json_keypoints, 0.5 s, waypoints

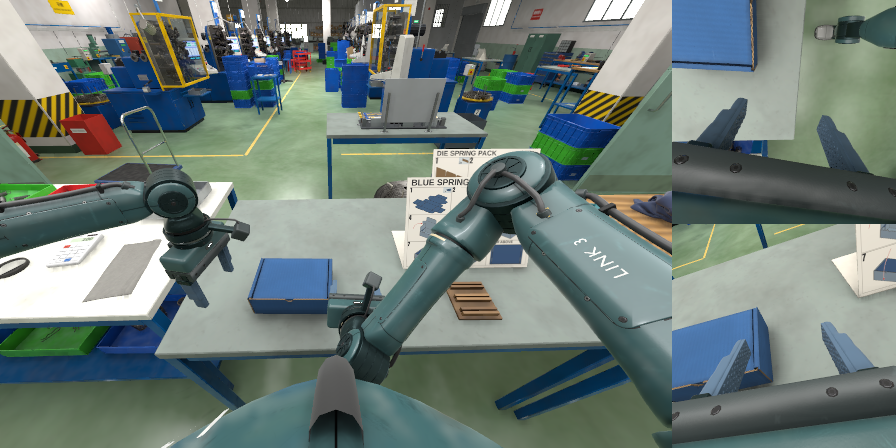R 418 -42 156, 88 -2 -47, -4 -100 -2, 80. L 387 248 216, -7 1 -100, -98 17 7, 80. Base. Head 0 40. Camera 114 0 607, 76 0 -65, 0 -100 0
{"right": {"points": [312.4, -39.3, 212.5, 420.2, 7.9, 157.2, 416.4, -92.3, 155.1]}, "left": {"points": [395.1, 247.5, 336.0, 338.0, 256.5, 219.7, 435.9, 239.9, 212.9]}, "base": [0.0, 0.0, 0.000], "head": [0.000, 0.703]}

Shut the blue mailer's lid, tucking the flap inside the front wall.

{"right": {"points": [312.6, -39.3, 212.5, 420.6, 7.5, 157.2, 416.7, -92.7, 155.7]}, "left": {"points": [393.7, 250.1, 338.6, 337.0, 259.7, 222.0, 435.0, 243.0, 215.6]}, "base": [-0.5, -0.4, 0.000]}
